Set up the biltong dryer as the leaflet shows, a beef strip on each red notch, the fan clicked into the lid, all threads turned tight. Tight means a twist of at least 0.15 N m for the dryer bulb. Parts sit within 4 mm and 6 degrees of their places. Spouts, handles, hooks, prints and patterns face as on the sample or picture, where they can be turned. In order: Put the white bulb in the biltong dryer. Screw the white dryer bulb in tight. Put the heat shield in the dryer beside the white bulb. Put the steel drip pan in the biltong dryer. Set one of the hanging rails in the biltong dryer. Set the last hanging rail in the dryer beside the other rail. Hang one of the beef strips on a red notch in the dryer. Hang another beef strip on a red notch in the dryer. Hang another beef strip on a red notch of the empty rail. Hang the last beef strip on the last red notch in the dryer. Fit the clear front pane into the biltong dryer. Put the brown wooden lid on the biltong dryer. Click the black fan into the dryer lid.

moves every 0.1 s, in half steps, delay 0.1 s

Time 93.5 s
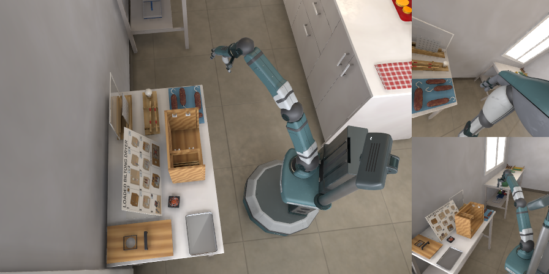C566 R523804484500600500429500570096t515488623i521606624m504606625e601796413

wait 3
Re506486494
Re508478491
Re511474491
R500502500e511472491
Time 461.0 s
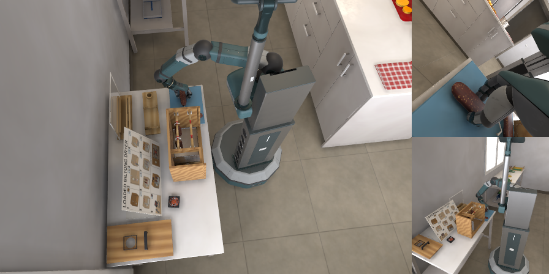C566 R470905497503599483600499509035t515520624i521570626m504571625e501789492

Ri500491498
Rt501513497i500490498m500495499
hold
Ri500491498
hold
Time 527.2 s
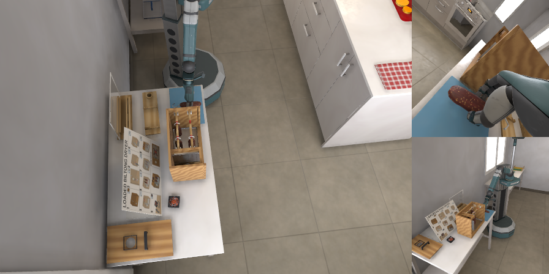C566 R480886479491599490501490401034t516521624i521568625m504571625e486767567

R479474615484478528500
R480474614485478531500
R480474614486480532500
R480474614486482532500
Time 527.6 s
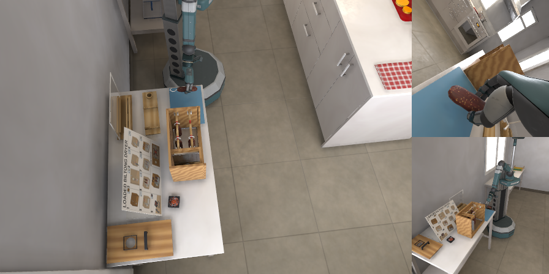C566 R476880503472593475520480404034t516521624i521568625m504571625e485753574

R478476613486484532500
R477478607488486533500
R480482592490488529500
R485486574492492523500
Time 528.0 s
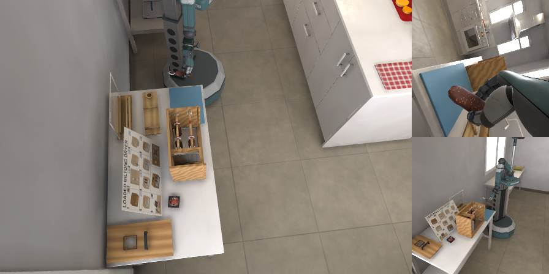C566 R471875522457582463534477409034t516521624i521568625m504571625e483749578

R489492550495496516500
R492494531498498511500
R495498516
R497500505499500502500
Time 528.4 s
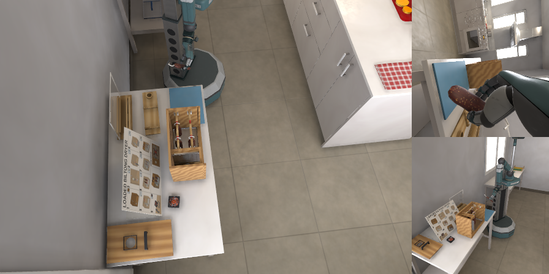C566 R469873532450576459540478411034t516521624i521568625m504571625e482748579

hold
hold
hold
hold
B502500499
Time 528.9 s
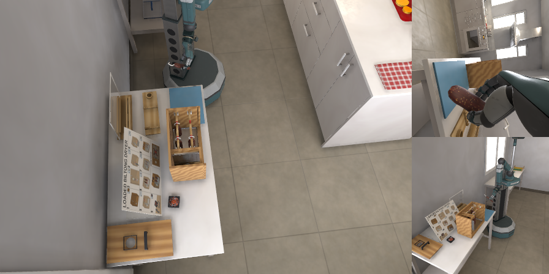C566 R469873532449576459539478411034t516521624i521568625m504571625e481748578

B508500496
B516500492
B525500487
B534499483
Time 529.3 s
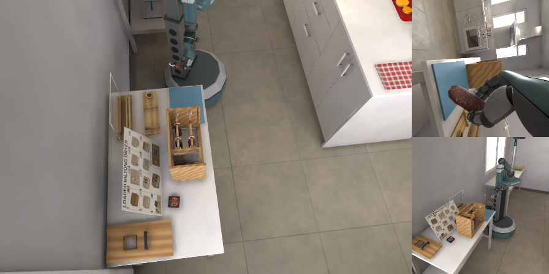C566 R471873531449576459538478410034t516521624i521568625m504571625e483748577

B542499479
B549499478
B555499475
B560499471
